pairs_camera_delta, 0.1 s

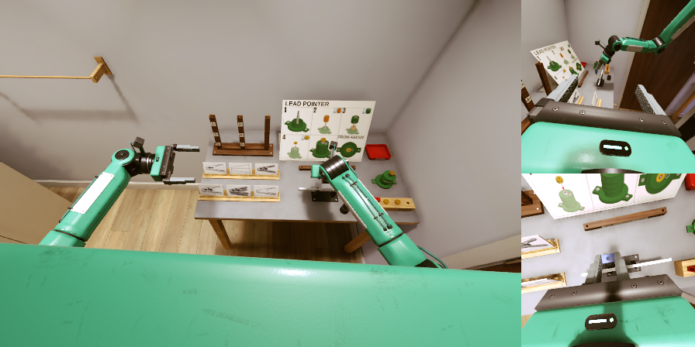R 254 -2 900, 9 6 99, 100 -1 -9, 23. L -220 -31 711, 100 1 7, 3 87 -49, 110. Base. Camera 911, 0 -54 -84

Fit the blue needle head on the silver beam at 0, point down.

R: position x=-54 y=-2 z=+9 rotation rx=+0.2 ry=-0.7 rz=+0.5 grip=-23 | L: position x=+0 y=+0 z=+0 rotation rx=+0.1 ry=+0.0 rz=+0.0 | base forward=+0 left=+0 turn_left=+0.0
